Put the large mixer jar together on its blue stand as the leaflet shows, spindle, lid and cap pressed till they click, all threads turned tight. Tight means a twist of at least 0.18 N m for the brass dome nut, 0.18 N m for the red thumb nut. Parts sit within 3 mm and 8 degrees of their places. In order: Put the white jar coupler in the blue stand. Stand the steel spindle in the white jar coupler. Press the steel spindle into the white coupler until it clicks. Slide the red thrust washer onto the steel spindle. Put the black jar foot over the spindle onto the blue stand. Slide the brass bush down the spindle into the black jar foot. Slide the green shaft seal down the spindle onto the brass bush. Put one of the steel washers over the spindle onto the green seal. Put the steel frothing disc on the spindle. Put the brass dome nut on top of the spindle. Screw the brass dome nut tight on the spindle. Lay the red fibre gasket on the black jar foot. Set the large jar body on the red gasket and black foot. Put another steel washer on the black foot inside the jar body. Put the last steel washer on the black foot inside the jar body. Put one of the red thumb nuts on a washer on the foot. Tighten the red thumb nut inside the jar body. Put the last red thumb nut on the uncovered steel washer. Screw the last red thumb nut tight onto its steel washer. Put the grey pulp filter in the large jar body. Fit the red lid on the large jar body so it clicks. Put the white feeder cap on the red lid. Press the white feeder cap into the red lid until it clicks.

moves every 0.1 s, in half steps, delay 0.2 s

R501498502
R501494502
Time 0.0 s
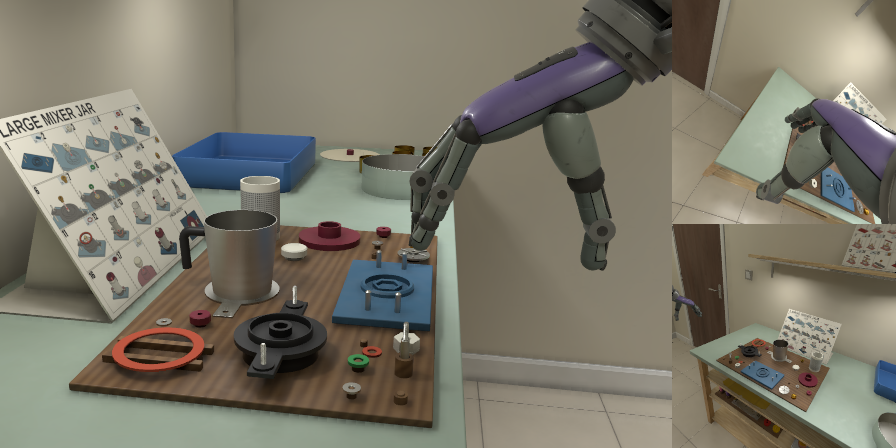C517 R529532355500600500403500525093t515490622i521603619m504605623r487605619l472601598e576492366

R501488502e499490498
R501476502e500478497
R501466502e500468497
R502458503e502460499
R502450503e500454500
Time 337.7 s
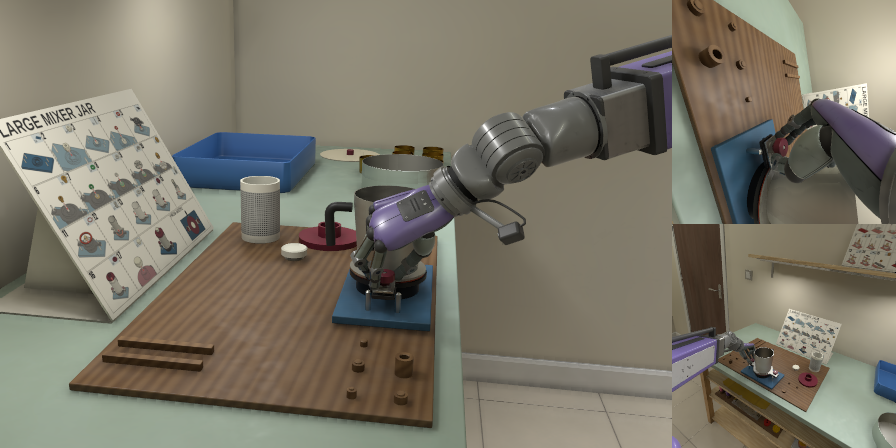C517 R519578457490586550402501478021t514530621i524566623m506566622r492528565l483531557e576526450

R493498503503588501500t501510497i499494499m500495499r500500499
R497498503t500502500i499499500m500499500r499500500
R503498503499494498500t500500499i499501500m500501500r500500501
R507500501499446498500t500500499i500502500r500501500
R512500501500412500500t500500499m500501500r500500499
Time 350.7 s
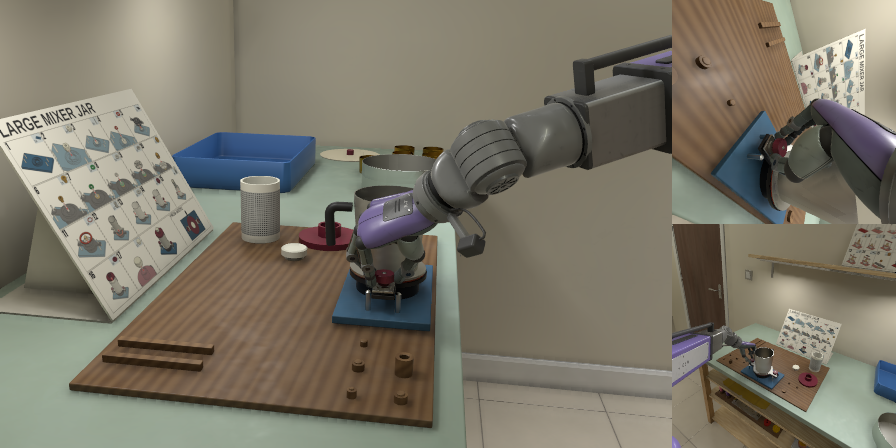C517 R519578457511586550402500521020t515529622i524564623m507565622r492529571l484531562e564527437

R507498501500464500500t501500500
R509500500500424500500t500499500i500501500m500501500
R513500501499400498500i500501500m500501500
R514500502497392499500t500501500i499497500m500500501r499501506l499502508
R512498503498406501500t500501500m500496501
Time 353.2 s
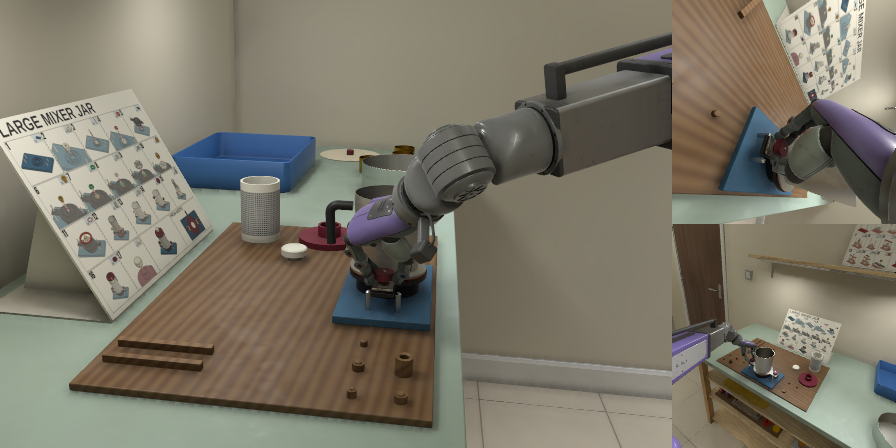C517 R518578457522586547410500543022t514528622i525564623m506566622r492528566l484531557e557527433

R514500502498394501500t500501500i499497500m501500501r499504511l499501513
R512500503498406501500m500496501
R507496506499424503500m500498500l499502511
R505496507496436502500t501507498i499494499m500498498r500501501l499501503
R504496505496458502500t501514496i498491498m500495497r500499496l500500498
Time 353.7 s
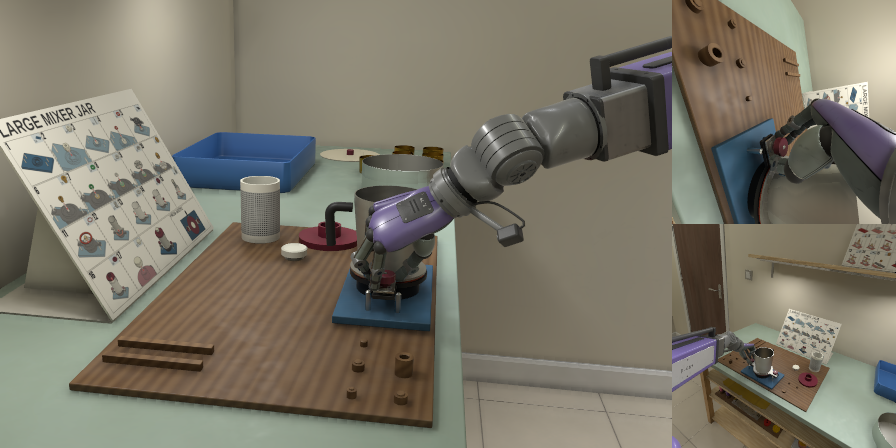C517 R520578457483586549407502464024t515528622i525566623m506567623r491530576l483531566e577526451

R502496504499484503500t502519494i498488498m500492497l501499496
Rt501515495i498489498m500494498r500499496
Rt501512496i499491498m500496499r500499496l502500496
Rr500499496l501500496
R501496502498502501500r500499496l501500496
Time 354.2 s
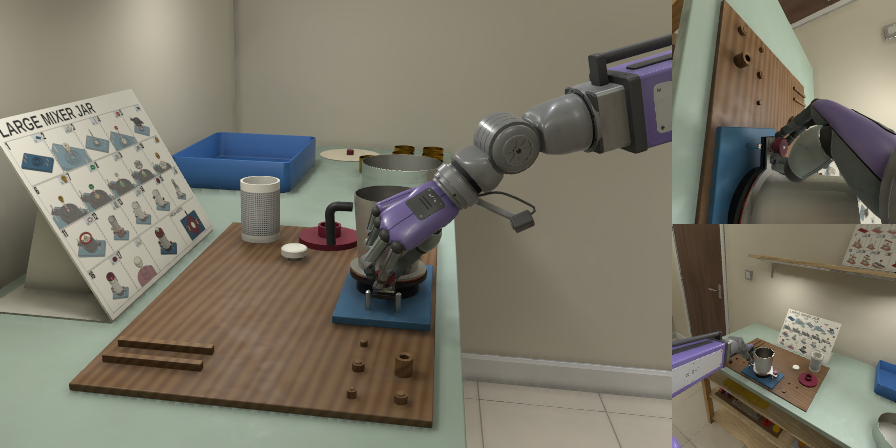C517 R520578457468586541422501437021t515529622i524565623m506565622r491530574l483531565e579526460

R500498500500524500500r500499496l501499496
R499498498500550500500t501513496r500499496l500500496
R497498497500564500500t502514496r500499496
R493498499500584500500t502515495i498490498m500494498r500500496l500500498
R489496500500602500500t503517494r500500496
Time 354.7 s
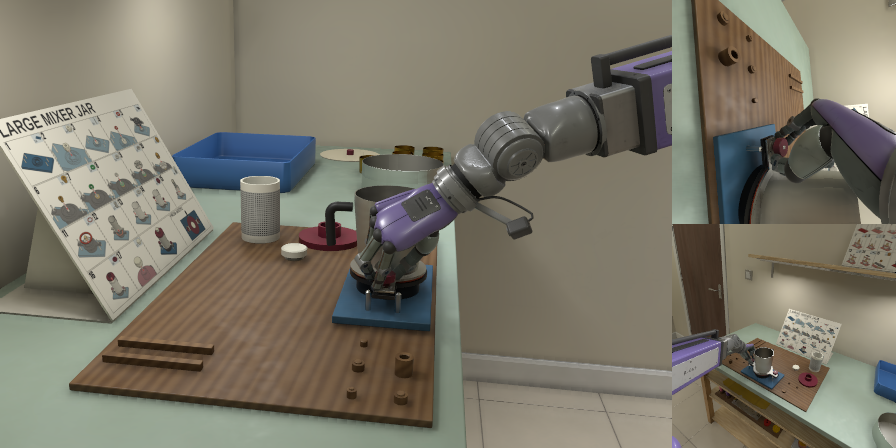C517 R520578457476586545412501452021t514529622i524565623m506566623r492529569l484531559e578526455

R490496502503606501500t503518494i498489498m500493498
R493496503503598501500t503515495i499491498m499495498
R496496502503560501500t501506498i499497499m500498499r500501500
R498496501502514499500t500499500i500501500m500501500r500500501
R504496500501464497500
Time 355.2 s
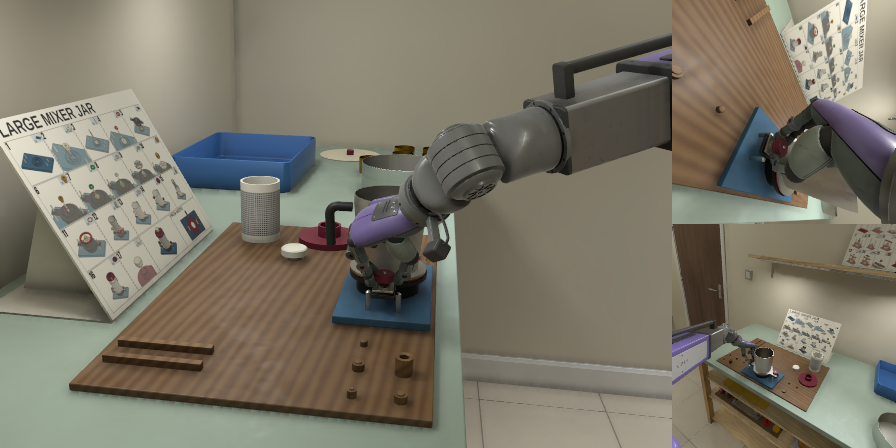C517 R518578457521586546409500541021t514529622i525564623m506565622r492528566l483531557e560527434

R509498500500426500500i500501500m500501500
R513498501500402500500t500500499i500501500m500502500
R514498502499396498500t500498500i500502500m500503500
R512498503498408501500t500493500i499508499m500507500r500501503l500500502
R509498505497424503500t501495500i499509498m500505500r500501506l499500505
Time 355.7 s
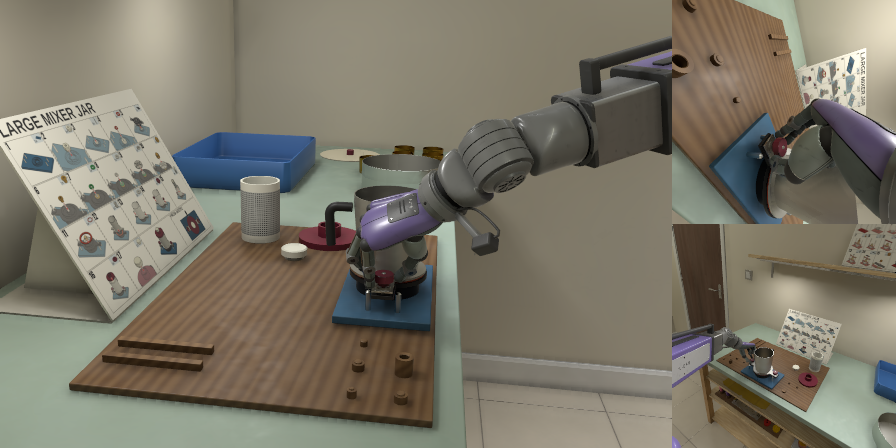C517 R519578457500586552400501498025t514527622i524567623m506567623r492528567l483531557e570527442

R505498507499436503500t501497500i499505499r500501506l499501510
R502496505499460503500i500500499r500502507l499501510
R500496504498484501500l500502507
Rl500501502
Rr499501502l500501502
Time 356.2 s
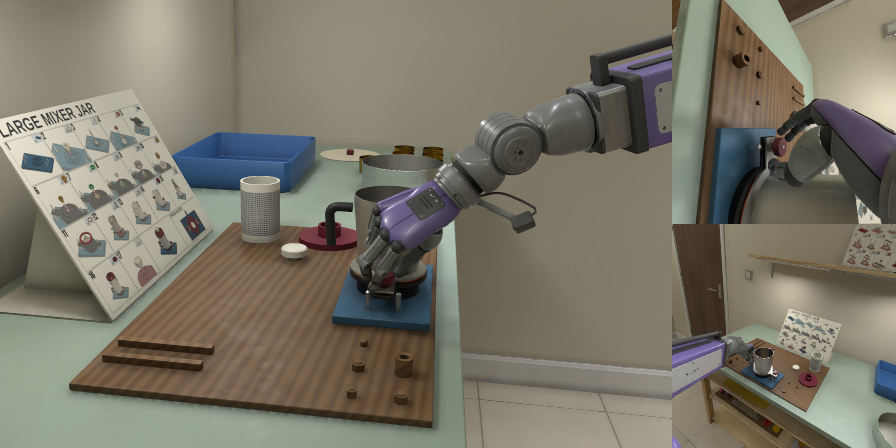C517 R520578457468585541422501438036t515522622i524574623m506573623r492530575l482531567e579526459

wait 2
R503498501t500503500i500498500m500498500l500500502
R503498501500502500500t500506500i500495500m500494500
Rt500509500i500492500m500491500
Rt500504500i500496500m500496500
Rt500503500i500496500m500495500
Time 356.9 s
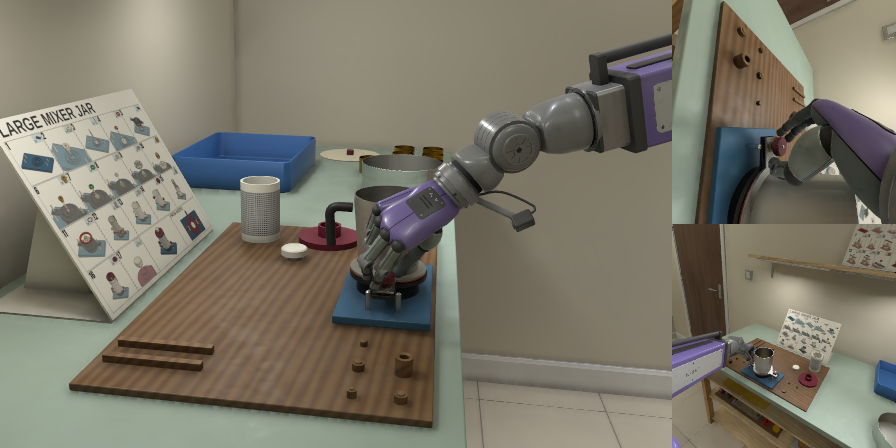C517 R520578457468586541422501437031t515524622i524571623m506571623r491532579l482532570e579526460

Rt501502499i500498499m500498499r500500499
Rt501510497i499495499m500495498r501499496l501500497
R503500501500504500500t502516494i499492498m499492496l502499496
R502500499500528500500t502517494r500499496
R499500498500552500500i499491498m499491497r500499496l502499496
R495498498500566500500t503515495r500499496l501499496
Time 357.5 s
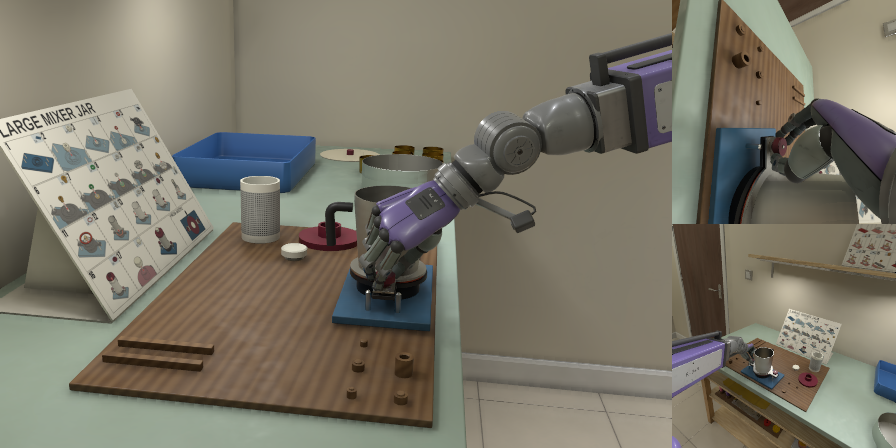C517 R520578457469586541421501439022t515530621i524567623m506566622r492531576l482532568e579526460

R493498499500586500500r500499496l501499496
R491498500501602502500r500499496l501499496
R489498500503606501500r500499496l501500497
R490498502503594501500t502512497i499493499m500494498
R495496502503556501500t501504499i500498500m500498500r500500501l500500501
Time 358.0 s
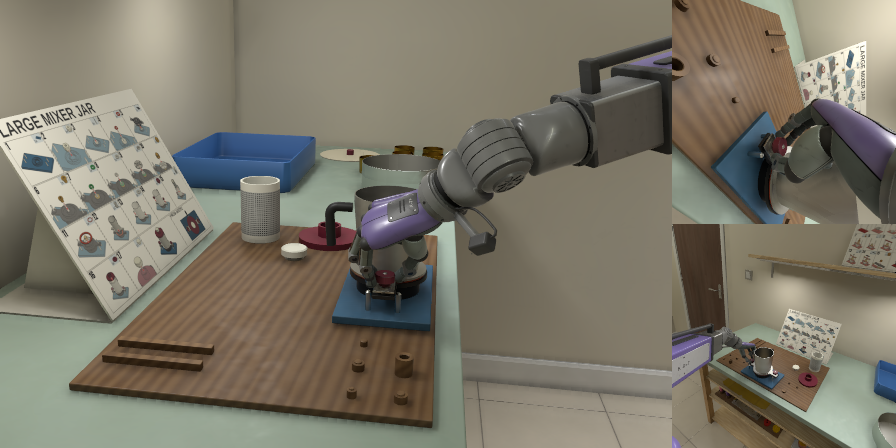C517 R519578457507586550401501512021t515530621i524566623m506565622r492529571l484530561e569527441

R501498502502510499500t500500499i500501500m500501500r500501502l500500502
R507498501500460500500t500500499
R509498500500422500500i500501500m500501500
R512498501500402500500t500499500i500501500m500501500l500500501
R512500501497394499500t501500501i499499500m501499500r499502506l498502509
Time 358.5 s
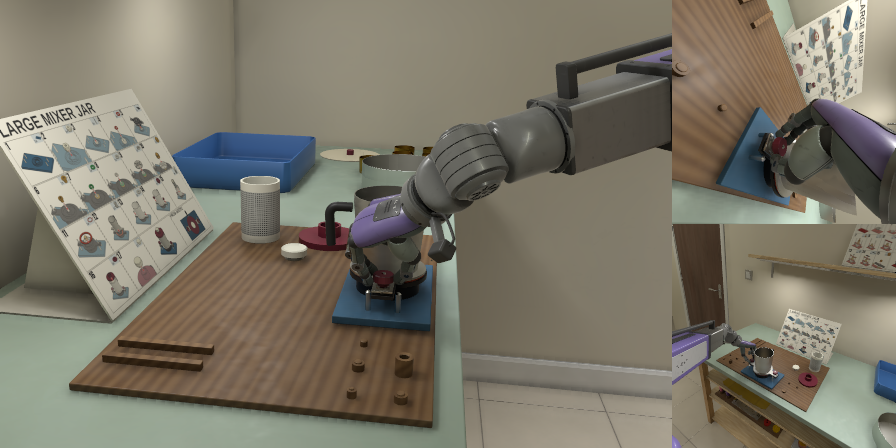C517 R519578457517586549405500533024t514528621i524568623m506566623r492530572l484530561e561527435

R512498503498406501500t501508498i499495499m500495498r499501504l499502507
R509496505499426503500t502515496i499492498m500492497r500500498l500501502
R505496507499438503500t502516495i499491498m500491497r500499496l502500496
R502494505497462503500m500490496r500499496
Rm500491497r500499496l501500496
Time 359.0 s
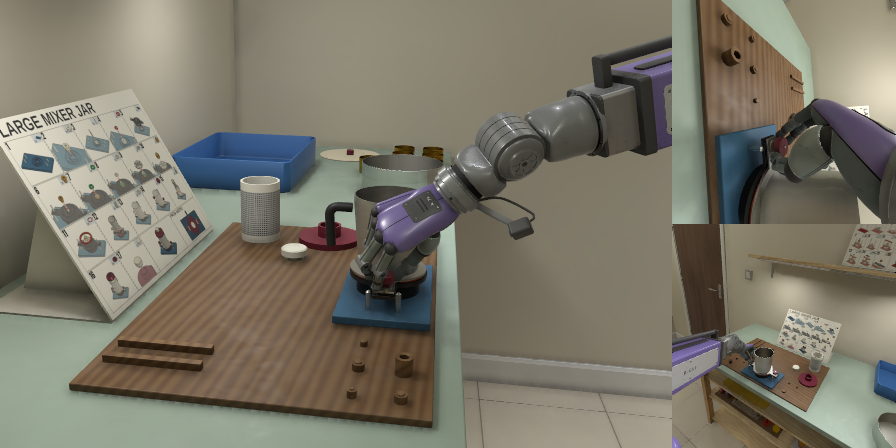C517 R520579457473586544416502446021t515531621i524567622m506567623r491531575l483531566e578526455

Rt500511497i499493499m500492498r500499496l501499496
R500498500500500500500t500509497i499495499m500494498r500499496
Rr500499496l500500497
R501498502500504500500r500499496
R500500500499526498500r500500496l500501498
